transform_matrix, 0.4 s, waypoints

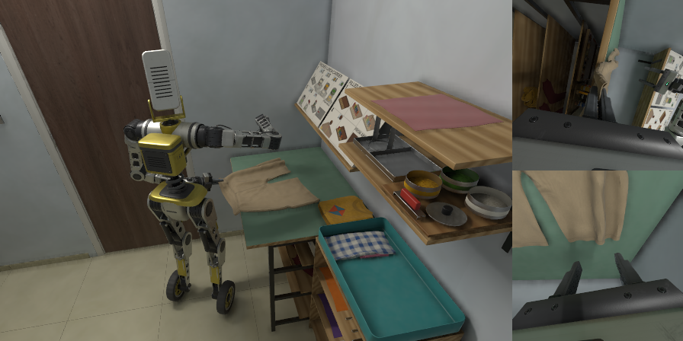R 541 -378 962, 30 -28 -91, 68 73 0, 61. L 312 -90 792, 65 -72 -24, 12 -22 97, 3. Base. Camera -1089 -798 1826, 80 27 -53, 29 -96 -5
right matrix: -0.666 0.684 0.297 0.541 0.626 0.729 -0.276 -0.378 -0.405 0.002 -0.914 0.962; gripper: 0.061
left matrix: 0.750 0.120 0.650 0.312 0.659 -0.219 -0.720 -0.090 0.056 0.968 -0.243 0.792; gripper: 0.003
base: 0.000 0.000 0.000

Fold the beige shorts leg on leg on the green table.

right matrix: -0.646 0.706 0.290 0.533 0.646 0.708 -0.284 -0.395 -0.406 0.004 -0.914 0.962
left matrix: 0.770 0.114 0.627 0.312 0.635 -0.223 -0.740 -0.100 0.056 0.968 -0.244 0.791; gripper: 0.005
base: -0.003 0.000 0.039
